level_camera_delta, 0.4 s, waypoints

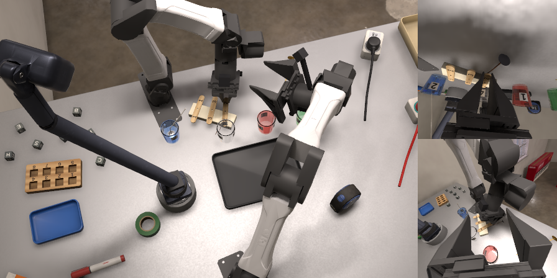R 59 1071 680, -84 30 45, 48 1 88, 75. L -31 1255 727, -5 86 -51, 100 1 -7, 14. Camera 1280, -6 90 43, 100 6 0

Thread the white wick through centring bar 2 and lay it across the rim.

R500500500 L499480505500500500498
